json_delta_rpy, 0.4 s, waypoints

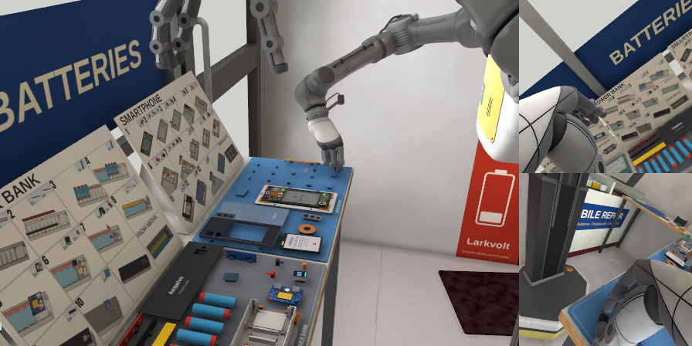R 443 -266 869, -17 -4 -98, -44 90 4, 6, tips 17 34 122, 19 66 124, 7 47 80, -11 44 71. L 484 505 1346, 0 0 -100, -100 0 0, 104, tips 9 10 133, 25 -112 135, 6 -113 135, -11 -113 131. Base. Camera 299 1016 1464, 25 -87 -43, -96 -27 -1

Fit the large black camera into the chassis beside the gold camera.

{"right": {"position": {"x": -0.6, "y": 0.4, "z": -2.0}, "grip": 0.00, "thumb": {"thumb_x": 1.0, "thumb_y": 5.0, "thumb_z": 0.0}, "index": {"index_x": 1.0, "index_y": -5.0, "index_z": 0.0}, "middle": {"middle_x": 0.0, "middle_y": 0.0, "middle_z": 0.1}, "ring": {"ring_x": 0.0, "ring_y": 0.0, "ring_z": -0.6}}, "left": {"position": {"x": -0.2, "y": -0.1, "z": 0.1}}, "base": {"forward": 0.0, "left": 0.1, "turn_left": 0.0}}
